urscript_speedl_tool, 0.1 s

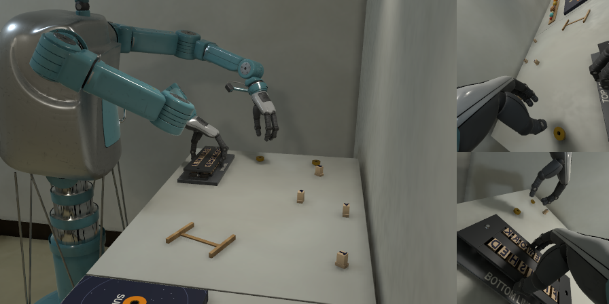R -67 522 1483, 0 100 -1, 98 0 -22, 78, tips 15 1 125, 24 93 125, 6 94 125. L 115 462 1534, 0 100 -1, -51 0 86, 41, tips 15 -19 125, 24 -75 125, 7 -75 125. Base. Camera 564, 0 32 95, 100 0 0

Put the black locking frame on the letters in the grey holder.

speedl(in_tool([0.000, 0.000, 0.013, 0.00, 0.00, 0.00]), a=5) # right
rq_move(87) # right
set_thumb([0.000, 0.000, 0.000]) # right
set_index([0.000, 0.000, 0.000]) # right
set_middle([0.000, 0.000, 0.000]) # right
speedl(in_tool([0.000, 0.000, 0.000, 0.00, 0.00, 0.00]), a=5) # left
rq_move(146) # left
set_thumb([0.000, 0.000, 0.000]) # left
set_index([0.000, 0.000, 0.000]) # left
set_middle([0.000, 0.000, 0.000]) # left
set_base([0.000, 0.000, 0.00])
